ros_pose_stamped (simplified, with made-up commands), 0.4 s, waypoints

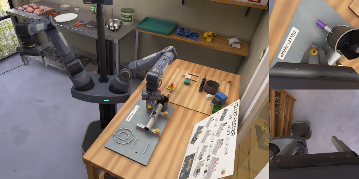R 298 -341 249, 0 0 -100, 0 -100 0, 110. L 386 375 61, 1 0 -100, -13 99 0, 23. Base. Camera 1293 298 910, -78 -2 -62, -7 100 5
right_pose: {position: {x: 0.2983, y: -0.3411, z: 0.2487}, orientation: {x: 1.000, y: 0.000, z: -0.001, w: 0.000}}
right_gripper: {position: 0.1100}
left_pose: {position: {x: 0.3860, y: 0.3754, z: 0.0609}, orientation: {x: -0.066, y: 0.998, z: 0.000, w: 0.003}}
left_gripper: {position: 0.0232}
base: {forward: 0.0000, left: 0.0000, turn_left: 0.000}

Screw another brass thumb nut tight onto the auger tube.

right_pose: {position: {x: 0.2983, y: -0.3410, z: 0.2487}, orientation: {x: 1.000, y: 0.000, z: -0.001, w: 0.000}}
left_pose: {position: {x: 0.3855, y: 0.3763, z: 0.0602}, orientation: {x: -0.057, y: 0.998, z: 0.002, w: -0.001}}
left_gripper: {position: 0.0342}
